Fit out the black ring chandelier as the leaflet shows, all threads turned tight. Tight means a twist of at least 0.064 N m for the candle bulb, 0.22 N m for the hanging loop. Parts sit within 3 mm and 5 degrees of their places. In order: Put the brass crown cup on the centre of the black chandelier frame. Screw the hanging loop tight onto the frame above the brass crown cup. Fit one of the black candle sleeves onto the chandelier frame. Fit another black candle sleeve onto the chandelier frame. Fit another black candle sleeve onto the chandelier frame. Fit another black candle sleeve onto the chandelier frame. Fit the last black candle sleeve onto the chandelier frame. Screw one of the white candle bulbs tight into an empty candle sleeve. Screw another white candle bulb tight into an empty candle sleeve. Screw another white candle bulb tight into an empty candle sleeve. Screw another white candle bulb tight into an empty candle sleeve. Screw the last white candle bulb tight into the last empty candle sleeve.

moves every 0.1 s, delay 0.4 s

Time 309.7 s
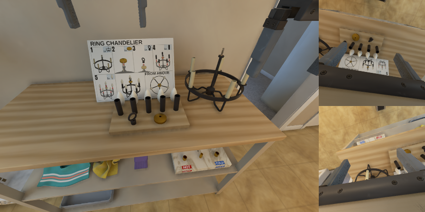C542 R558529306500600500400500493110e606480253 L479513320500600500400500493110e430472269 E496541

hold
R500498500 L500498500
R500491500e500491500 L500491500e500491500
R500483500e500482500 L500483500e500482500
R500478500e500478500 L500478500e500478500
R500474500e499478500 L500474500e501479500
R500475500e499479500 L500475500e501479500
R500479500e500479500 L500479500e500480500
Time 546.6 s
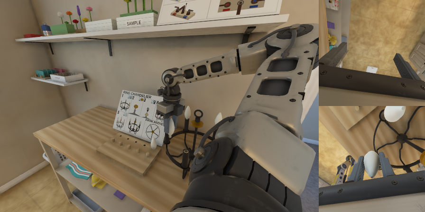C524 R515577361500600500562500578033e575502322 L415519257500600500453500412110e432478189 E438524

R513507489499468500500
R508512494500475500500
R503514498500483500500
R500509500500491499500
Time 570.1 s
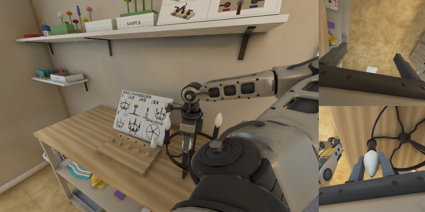C524 R528588351500600500555500584033e587513313 L415519257500600500453500412110e432478189 E438524

R500501501500556500500
R500501501500557500500e495490499
R500501501500557500500
R500501501500556500500
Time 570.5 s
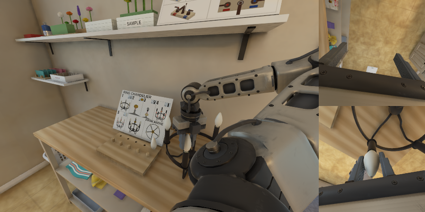C524 R528588351500600500599500513033e585508313 L415519257500600500453500412110e432478189 E438524

R500501501500554500500e494489500
R500501500500542500500
R501500500500528500497
R500500500500523500495
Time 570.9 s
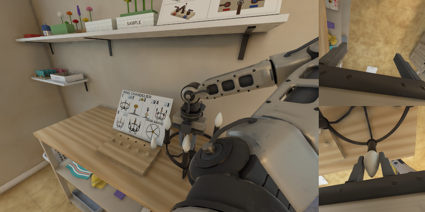C524 R528588351500600500575500434034e582503313 L415519257500600500453500412110e432478189 E438524

R500500500500520500500
R500500500500512500500
hold
hold
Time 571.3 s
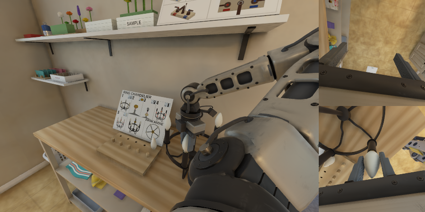C524 R528588351500600500534500406034e580500313 L415519257500600500453500412110e432478188 E438524

hold
R500500500500501500500
hold
hold
R500500500500501500514
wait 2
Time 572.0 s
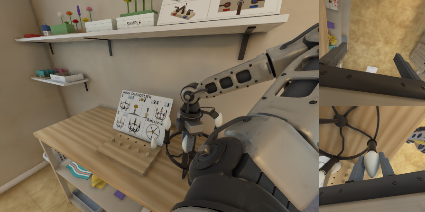C524 R528588351500600500524500403033e579499313 L415519257500600500453500412110e432478188 E438524

hold
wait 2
R500492500500492500500
R500482500500483500500
R500471500500474500500e513510489
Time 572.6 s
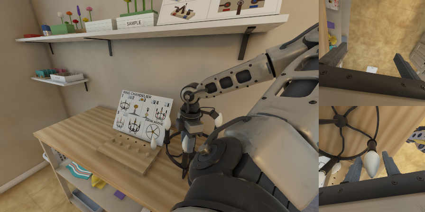C524 R528588351500600500523500403047e579499313 L415519257500600500453500412110e432478188 E438524

R500464500500467501500e515514489
R501459500500463501500e512511490
R500458501500461500500e507508496
R496462505500462499500e502508507
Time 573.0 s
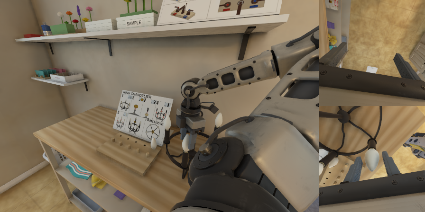C524 R528580351500600500546500411047e582501310 L415519257500600500453500412110e432478189 E438524

R490468512500464500500
R483478522500468500500
R477488530500472500500
R470496539500475500500
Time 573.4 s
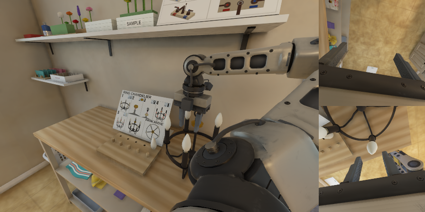C524 R528563352500600501587501450047e585505308 L415519257500600500453500412110e432478189 E438524

R466501544500478500500
R467503542500481500500
R470503538501482500500
R474504534501484500500
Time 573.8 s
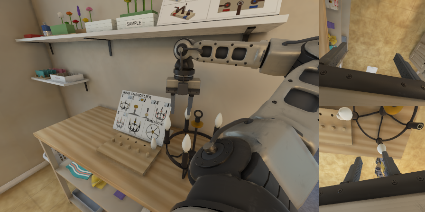C524 R518556364499600500600501493047e577509324 L415519257500600500453500412110e432478189 E438524

R478505529501487500500
R481506526501488500500
R482508524501488500500e474480505
R481517523501486500500e474479503
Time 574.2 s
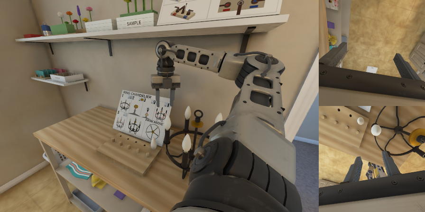C524 R504557381499600499598501521047e562518341 L415519257500600500453500412110e432478188 E438524

R482528521501484501500
R488543515501485501500
R494554507501486500500
R498558502501486500500
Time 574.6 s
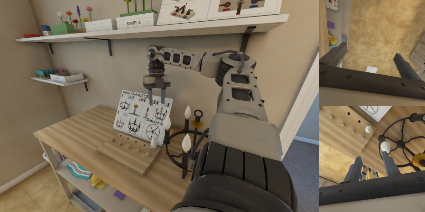C524 R496561392500600499592500540047e551513345 L415519257500600500453500412110e432478189 E438524

R499558500501487501500
R499554500501488501500
R500548500500489500500
R500536500500492500500
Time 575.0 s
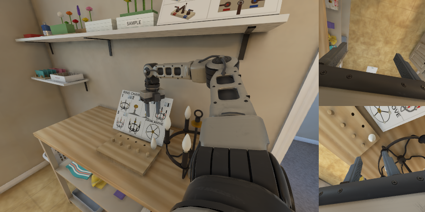C524 R493583396500600500580500560047e547519349 L415519257500600500453500412110e432478188 E438524

R499524500501495500500
R499512500
R500504500500499501500
hold
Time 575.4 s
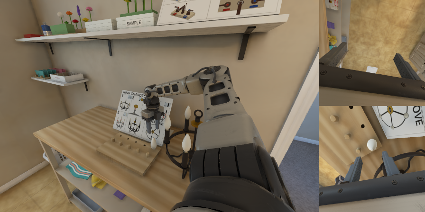C524 R493605396500600500570500572047e544525351 L415519257500600500453500412110e432478188 E438524

hold
hold
Re495493500
Re488483499
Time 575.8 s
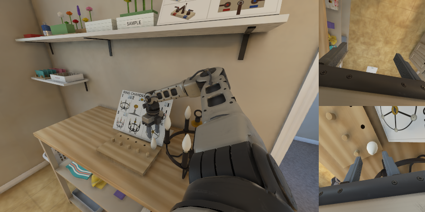C524 R493608396499600500568500574047e543526351 L415519257500600500453500412110e432478188 E438524

R499499500e483479499
Re482479498
Re480480497
Re479483497
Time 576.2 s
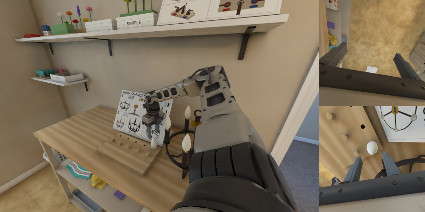C524 R493608396499600500568500573047e541522351 L415519257500600500453500412110e432478188 E438524

Re479485496
Re480487496
R501500500
hold
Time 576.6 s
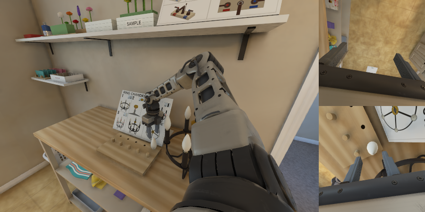C524 R493608396499600500568500573047e533513350 L415519257500600500453500412110e432478188 E438524

hold
hold
hold
R500510500500500499500
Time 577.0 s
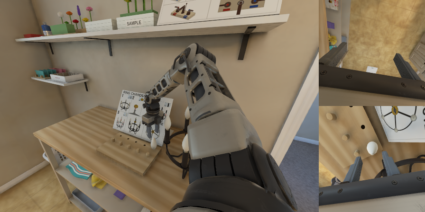C524 R493608396499600500568500573047e528510349 L415519257500600500453500412110e432478189 E438524

R500520500
R500526501
R500527501
R500527500
R500525500
